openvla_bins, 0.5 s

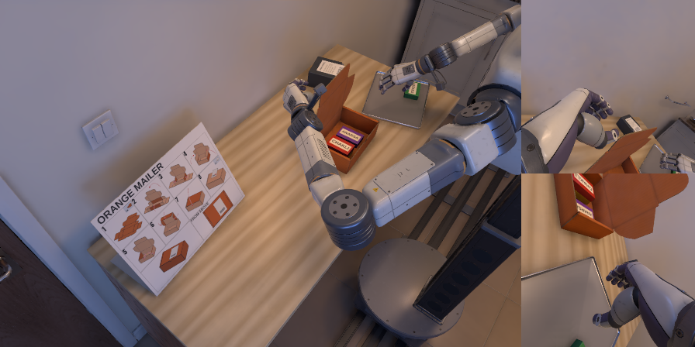R 514 -324 1549, -4 29 96, -99 8 -6, 70, tips 15 4 125, 21 89 125, 4 89 126, -12 90 122, -28 92 108. L 149 -254 1210, 55 -34 76, 76 58 -29, 29, tips 15 -25 125, 21 -69 125, 4 -69 125, -13 -70 122, -27 -72 109. Base. Camera 1103, 0 -62 -78

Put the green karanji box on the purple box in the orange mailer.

196 101 168 129 171 182 186 128 128 128 128 128 128 128 128 128 128 128 128 128 128 128 128 128 128 128 128 128 77 128 128 128 128 128 128 128 128 128 128 128 128 128 128 128 128 128 128
